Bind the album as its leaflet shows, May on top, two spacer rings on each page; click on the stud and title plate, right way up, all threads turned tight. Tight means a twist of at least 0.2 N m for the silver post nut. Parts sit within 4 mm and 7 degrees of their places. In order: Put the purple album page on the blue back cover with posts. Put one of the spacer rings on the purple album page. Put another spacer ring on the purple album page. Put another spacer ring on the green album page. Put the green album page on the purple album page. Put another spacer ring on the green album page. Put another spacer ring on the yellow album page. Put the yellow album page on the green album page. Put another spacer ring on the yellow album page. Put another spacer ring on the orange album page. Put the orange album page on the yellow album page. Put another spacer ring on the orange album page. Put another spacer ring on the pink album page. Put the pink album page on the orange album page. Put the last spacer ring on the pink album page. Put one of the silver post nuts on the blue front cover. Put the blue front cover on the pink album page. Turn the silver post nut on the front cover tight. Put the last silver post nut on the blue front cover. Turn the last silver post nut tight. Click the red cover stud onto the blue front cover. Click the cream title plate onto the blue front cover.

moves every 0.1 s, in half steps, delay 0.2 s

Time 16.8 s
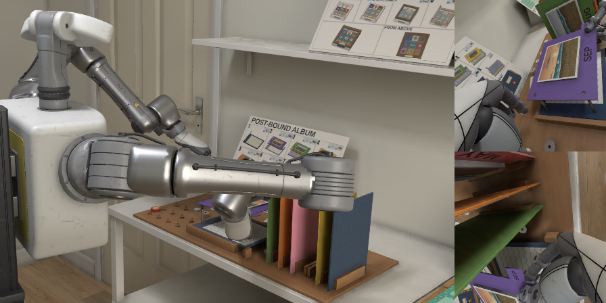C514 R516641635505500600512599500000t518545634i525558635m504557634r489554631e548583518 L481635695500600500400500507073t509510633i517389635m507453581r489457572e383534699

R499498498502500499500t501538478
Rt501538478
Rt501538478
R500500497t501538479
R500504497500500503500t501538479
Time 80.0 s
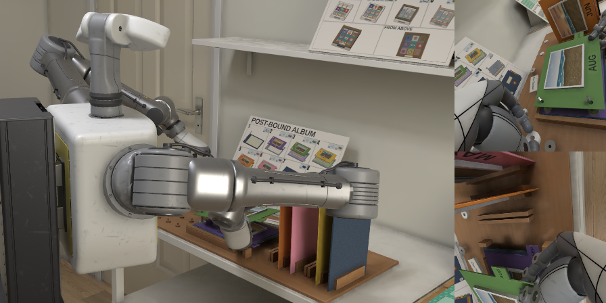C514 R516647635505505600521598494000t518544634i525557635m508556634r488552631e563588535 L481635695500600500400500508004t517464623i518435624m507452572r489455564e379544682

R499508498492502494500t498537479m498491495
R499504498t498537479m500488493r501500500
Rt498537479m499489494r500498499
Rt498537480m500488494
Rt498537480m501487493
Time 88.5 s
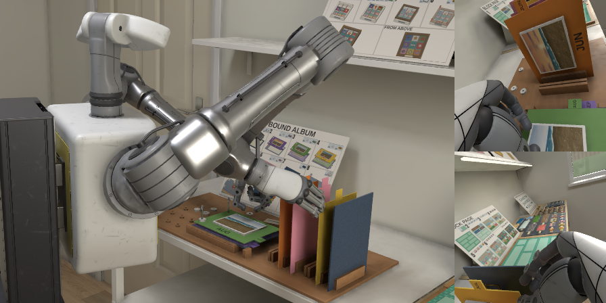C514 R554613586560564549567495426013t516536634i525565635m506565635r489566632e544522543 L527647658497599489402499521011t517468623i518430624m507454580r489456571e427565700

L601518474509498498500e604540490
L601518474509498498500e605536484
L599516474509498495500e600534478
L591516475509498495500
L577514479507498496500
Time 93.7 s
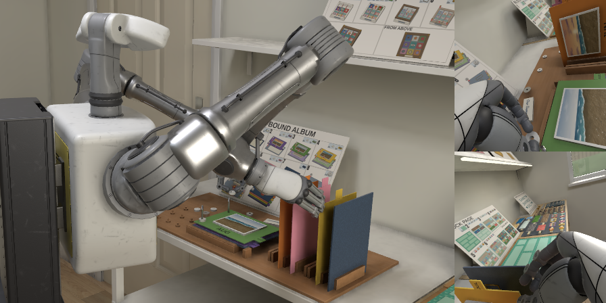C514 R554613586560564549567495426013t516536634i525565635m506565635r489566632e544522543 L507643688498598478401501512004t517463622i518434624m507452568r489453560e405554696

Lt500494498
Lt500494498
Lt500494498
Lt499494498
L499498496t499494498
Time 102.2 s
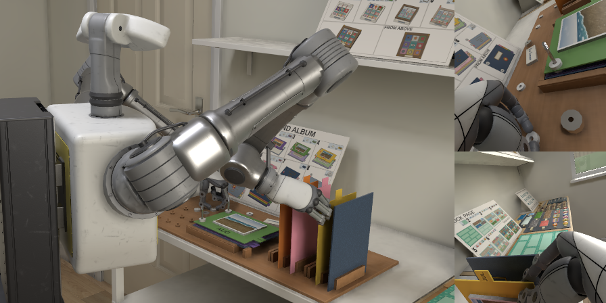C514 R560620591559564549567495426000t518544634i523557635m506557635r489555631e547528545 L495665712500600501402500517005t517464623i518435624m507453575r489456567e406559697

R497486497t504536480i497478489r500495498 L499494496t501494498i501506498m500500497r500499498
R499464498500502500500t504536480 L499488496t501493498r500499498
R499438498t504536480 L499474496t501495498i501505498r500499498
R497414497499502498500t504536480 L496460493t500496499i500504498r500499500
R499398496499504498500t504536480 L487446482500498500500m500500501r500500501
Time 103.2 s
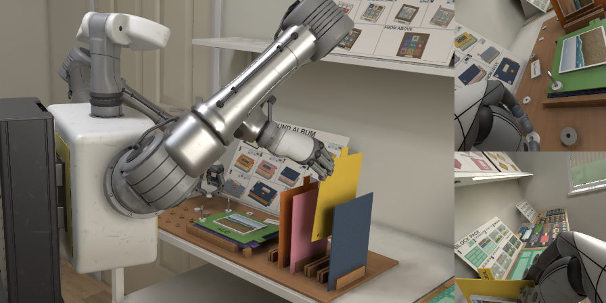C514 R560587591562564545564492423000t518544633i524557636m505556635r488553631e537505527 L489648705500600501401500514005t517464623i519434624m507453573r489455565e391550690

R502392499497504497500t503536480e469460461 L472452461499494498500t501494498i501506498r500499498
R502392499499504496500t503536480e467464465 L478466471497496500500t501493498m500499497
R489410509506502500500t503536480 L487480482t501493498i501507497r500499498
R473442523512500508500t503536480 L495490491t501494498i501506497m500499497r500499498
R457486539519498516500t503536480 Lt500496499i500504498m499500500r500500499
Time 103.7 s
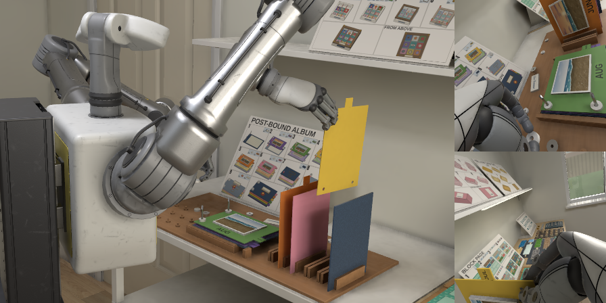C514 R560557591564564542561490421000t518545633i524557636m505556635r488553631e529494516 L481635695500600500400500508005t517464623i519434624m507452571r489454563e380544682

R448526547525496520500t502536480 Lm500501502r500501501
R445550550529494522500t502536480i495476487 L500500497m500501503r500501503
R443558551529494522500t502536480 Lm500501503
R441558551529494525500t502536480
R441558551529494525500t502536480e515528540
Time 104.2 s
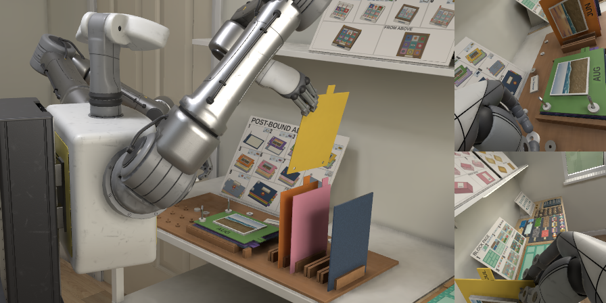C514 R547560605552564557562517424000t518544633i525557635m505556635r488553631e531498523 L481635695500600500400500508005t517464623i518434624m507453571r489455563e379544682

R441560551529494525500t502536480
R441558551529494525500t502536480
R442558549529494525500t502536480
R442560549529494525500t502536480
R447564545529494525500t502536480
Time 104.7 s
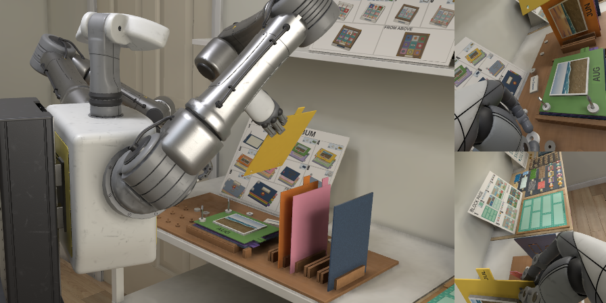C514 R531576621536556575558550435000t518544633i525557635m505556635r488554631e535506535 L481635695500600500400500508004t517464623i518434624m507453573r489455564e379544682

R452570539531492527500t501536480
R464578528529492525500t501536480
R478588514529494525500t501536480e538564520
R488596505529494525500t501536480e544574512
R496602498529494525500t501536480e554590504
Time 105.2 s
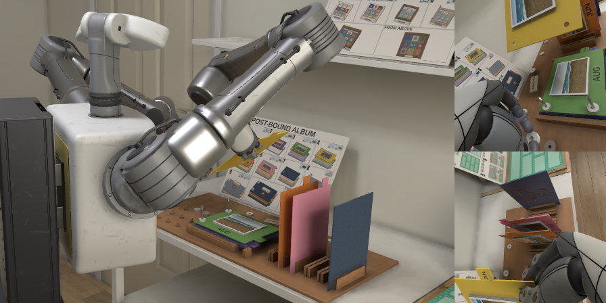C514 R518595633521539590546577456000t518544633i525556635m505556635r488554631e543521544 L481635695500600500400500508004t517464623i518434624m507453573r489455564e379544682

R496604495529494525500t501536480e558606500
R498606494529494525500t501536480e559622495
R496602493528494523500t501536480e557630483
R495598494528494523500t501536480r500498499e549636477
R495582494523496520500t501536480
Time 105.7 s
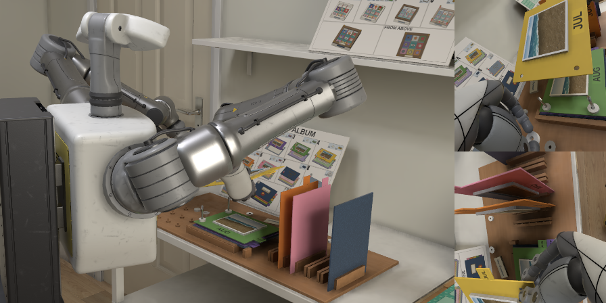C514 R517622634510517598528594481000t518544633i525556635m505556635r488554631e557550543 L481635695500600500400500508004t517464623i518434624m507453573r489455564e379544682

R496560493516496515500t501536480
R498538494511498509500t500536480
Rt500536480
Rt500536480
Rt500536480
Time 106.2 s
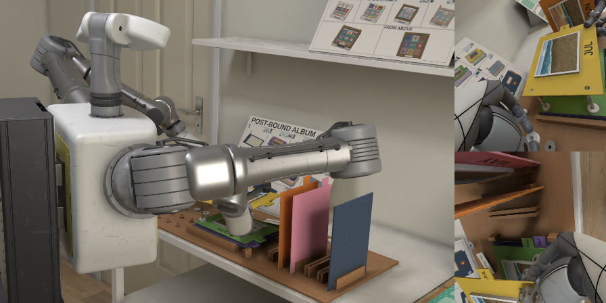C514 R516638634506502600515599497000t518544633i525556635m505557635r488554631e563571537 L481635695500600500400500508004t517464623i518434624m507453573r489455564e379544682

Rt500536480
R499502496498500501500t500536480
R497506497494504505500t500536480m500489494
R497510497491506508500t500536480
R496510498492506506500t500536480
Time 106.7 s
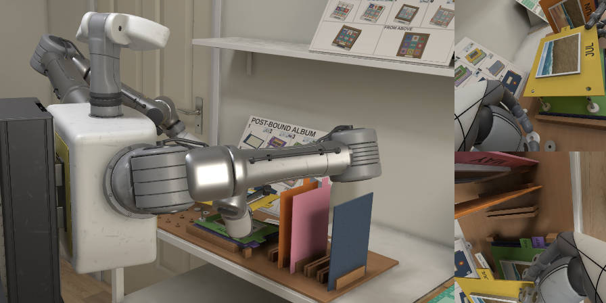C514 R516639634506504600514599496000t518544633i525556635m505557635r488554631e563571538 L481635695500600500400500508004t517464623i518434624m507453573r489455564e379544682

R497506497494504505500t500536480e495492510
Rt499536480
Rt499536480
Rt499536480
R499498498t499536480i494476487
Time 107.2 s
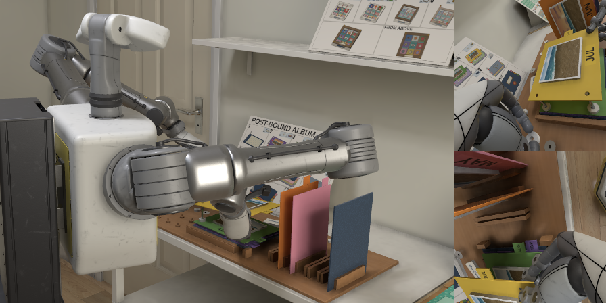C514 R516641634509510599509599489000t518544633i525556635m505557635r488554631e562570540 L481635695500600500400500508004t517464623i518434624m507453573r489455564e379544682

R499500498t499536480
R500506500t499536480
R501508502t499536480i494476487
R502508499503500500500t499536480
R500506497t499536480
R498502494t499536480
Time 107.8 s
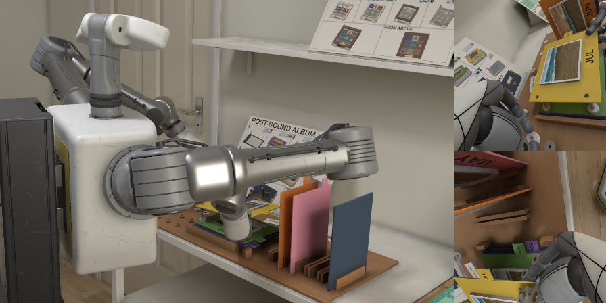C514 R516642635509509599509599490000t518544633i525556635m505556635r488554631e562572540 L481635695500600500400500508004t517464623i518434624m507453573r489455564e379544682

R495500494t498536480
R493502495t498536480
R497502497t498536480
R500502500t498536480
R500506500499500498500t498536480
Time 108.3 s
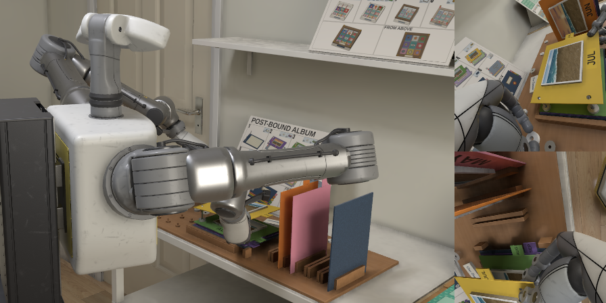C514 R516644634509509599509599490000t518544633i525556635m505557635r488554631e562574539 L481635695500600500400500508004t517464623i518434624m507453573r489455564e379544682

R499514498496500495500t498536480
R499516498494500492500t498536480e491496523
R497516500494500492500t498536480e488492526
R497512500495500494500t498536480e491498521
R499506498t498536480
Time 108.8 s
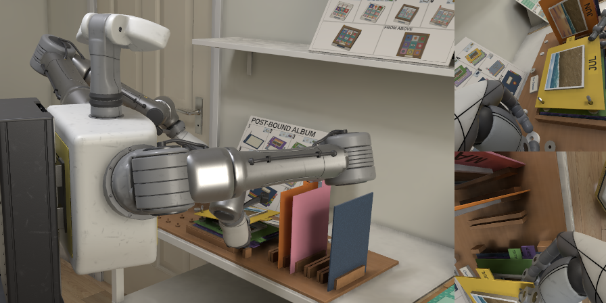C514 R516647635510512599512598487000t518544633i525556635m505557635r488554631e560573543 L481635695500600500400500508004t517464623i518434624m507453573r489455564e379544682

Rt497536480
Rt497536480
Rt497536480r501498500
Rt497536480i494475486
R496498493t497519492i497487494m500494497r500499500 L501500489498502501500
R493498485t500501500i500500501m500499500r499500499 L507506471494504502500
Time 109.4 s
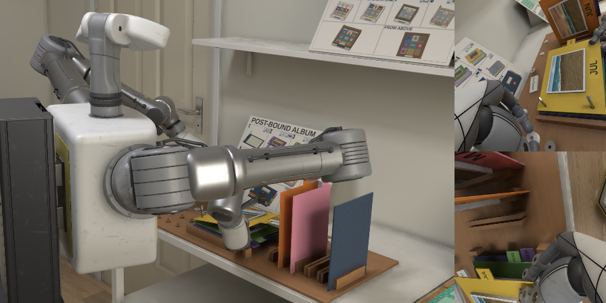C514 R516649635510514599514598485000t518544633i525556635m505556635r489554631e560573544 L481635695500600500400500508004t517464623i518434624m507453573r489455564e379544682

R488500476t500499500i500501500m500501500 L514512451488508502500
R483500467r500501500 L518518435483512501500
R479498460499500498500t500500499i500500499m500501499r500502500 L520522425481512503500
R479494457496500498500i500501499r500502500e501492502 L520522425481512503500
R486484462491502492500t499496500i500505500m500505500r500506500 L518518435484512503500
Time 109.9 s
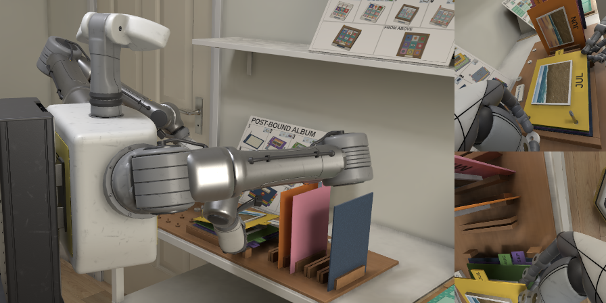C514 R512649628510514598515598484000t517542634i525558636m505558635r488555631e561575543 L485639681497599488401499516004t517464623i518434624m507453573r489455564e385546686

R499468472483502483500t499495501i500507500m500506501r500509500 L514512451488508502500
R507458481478500477500t499495501m501505501r500508501 L507508471493504501500
R511454482475500477500m501503500e471416530
R511452482474502475500e468414530
R511452482475502474500e465420527
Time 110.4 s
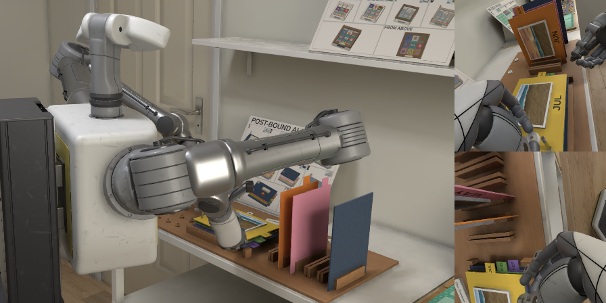C514 R512642621513528595529591469012t516537634i525565635m506564635r488565631e557560548 L488643670495598479403499522004t517464623i518434624m507453573r489455564e390549689

R513452484475502474500r501501500 L500498497
R514452483474502475500
R513452481474502475500
R511454482474502475500
R513454484474502475500
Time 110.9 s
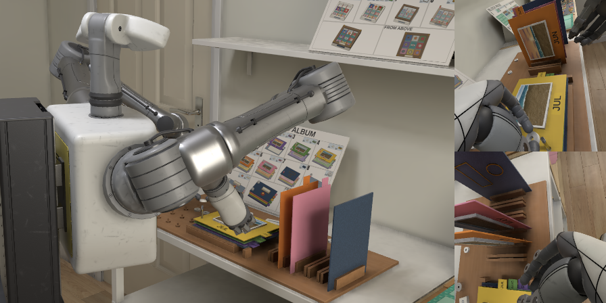C514 R516630615523547585548571448012t516536634i525565635m506565635r489566632e547540553 L488643670495598479403499522004t517464623i518434624m507453573r489455564e391549690

R511454482475502474500
R511454482475502474500e458450515
R511454482474502475500e456452514
R513456484474502475500
R514460485475502474500
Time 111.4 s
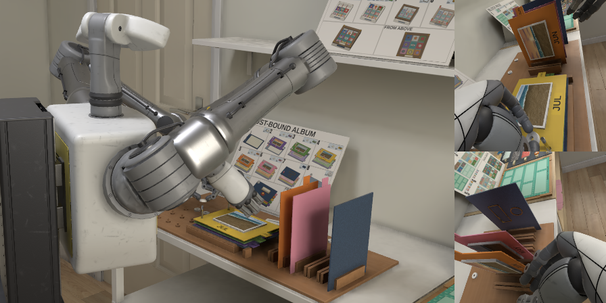C514 R520618610537559572561543433013t516536634i525565635m506565635r489566632e537526556 L488643670495598479403499522004t517464623i518434624m507453573r489455564e391549690

R519470489475500474500
R526482494476500475500
R533494496476502475500
R536502499478502477500
R531506500482502482500
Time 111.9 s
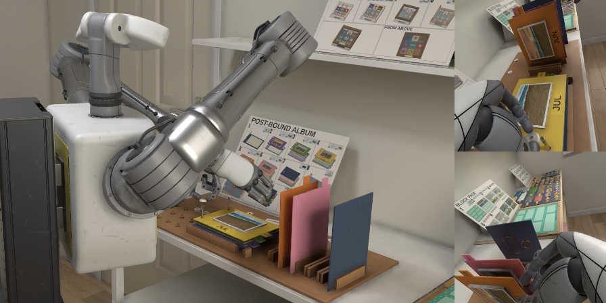C514 R527612607552565556567511426013t516536634i525565635m506565635r489566632e528521560 L488643670495598479403499522004t517464623i518434624m507453573r489455564e391549690

R520504499485502486500e494518518
R512502498492500491500e503518510
hold
Lt500496498r500501501
hold
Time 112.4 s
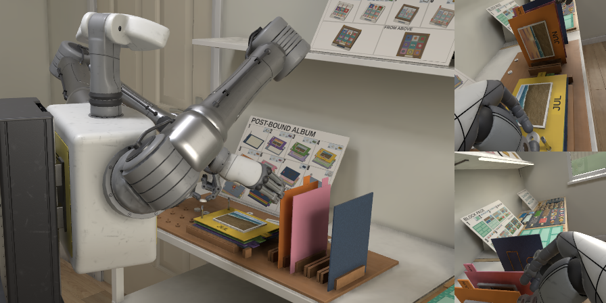C514 R533613608559565548566495425013t516536634i525565635m506565635r489566632e527524564 L488643670495598479403499522004t517464623i518434624m507453573r489455564e391549690

hold
Lt500496499
R500498497
L499500496
Lt500496499m500500501
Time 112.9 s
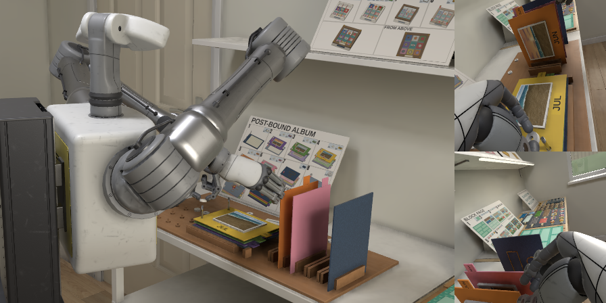C514 R533613608559565549567495425013t516536634i525565635m506565635r489566632e527524564 L488643670495598479403500522004t517464622i518434624m507453573r489456565e391549690

Lt500496499
Lt500496499
Lt500496499
Lt500496498
L499498493t500496498
L498498488t500496498
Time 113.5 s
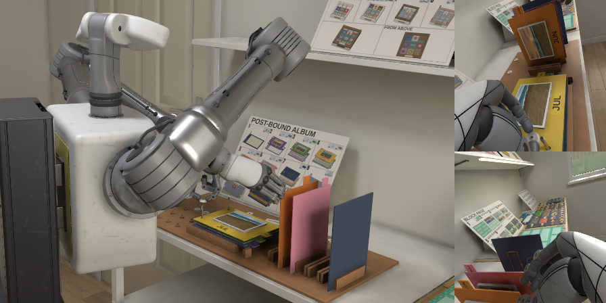C514 R533613608559565549566495425013t516536634i525565635m506565635r489566632e527524564 L488643670495598479403500522004t517464623i518434624m507453573r489456565e391549690

L495500485t500496499
L495500485t499496499
L498500488500500497500t499496499
L499502493t499496499
L499504496t499496499
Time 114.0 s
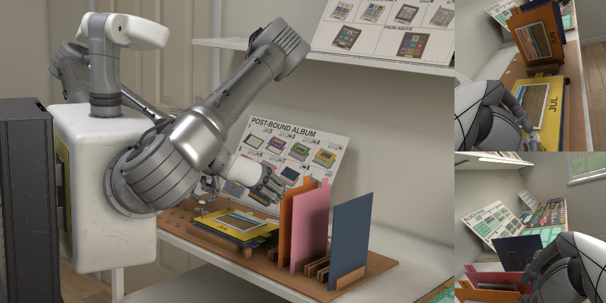C514 R533613608559565549566495425013t516536634i525565635m506565635r489566632e527524564 L487643668495598479403500522004t517464622i518434624m507453573r489456565e390549689

L499506496t499496499
L500506497t499496499
L499504498t499496499
L497506497t499496498
L499508496t499496498
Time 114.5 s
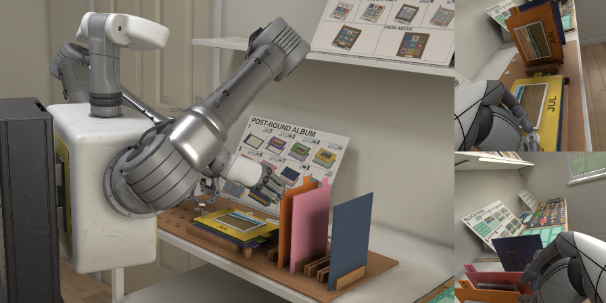C514 R533613608559565549567495425013t516536634i525565635m506565635r489566632e527524564 L487645667496598479403501522004t517464623i518434624m507453573r489456565e391550690

L500510497t499496499
L499510498t499497499
L499510498t499497499
L500508497500500500500t499497499
L499508496t499497499
